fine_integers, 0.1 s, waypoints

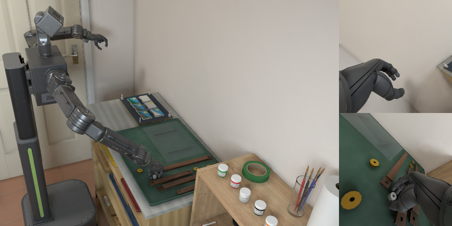R 413 -596 858, 0 0 -100, 100 1 0, 24, tips 12 21 105, 20 58 106, 5 57 105, -9 34 56, -18 33 51. L 462 388 1157, 42 4 -91, -90 -8 -42, 28, tips 13 -19 104, 20 -59 105, 5 -60 106, -8 -34 56, -18 -33 50. Base. Camera -138 -1743 2000, 40 75 -52, 90 -44 6
41259,-59574,85758,22148,22263,-1,2403,1247,2078,10465,1980,5758,10581,496,5725,10531,-856,3383,5562,-1820,3308,5050,46166,38832,115692,-20598,18854,-4136,2843,1272,-1870,10414,2027,-5948,10526,510,-5998,10556,-809,-3385,5553,-1770,-3289,4977,0,0,0

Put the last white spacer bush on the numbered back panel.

41239,-59616,85788,22077,22258,-49,1001,1249,2827,10494,1976,4878,10576,496,5047,10528,-863,3394,5586,-1803,3309,5058,46181,38915,115661,-20662,18943,-4086,2926,1269,-1853,10415,2023,-5913,10523,507,-6004,10553,-814,-3344,5503,-1750,-3290,4980,-8,17,-3
